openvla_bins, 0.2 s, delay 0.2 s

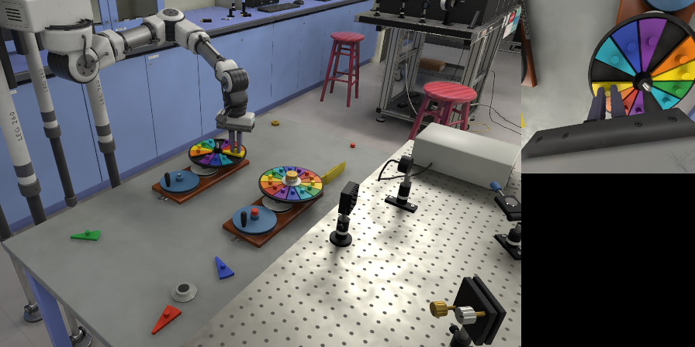R -79 -80 1306, -2 85 52, -97 -14 18, 10. Base. Camera 693, 2 -85 -52

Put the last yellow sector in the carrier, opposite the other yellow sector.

128 128 128 128 128 128 58 128 128 128
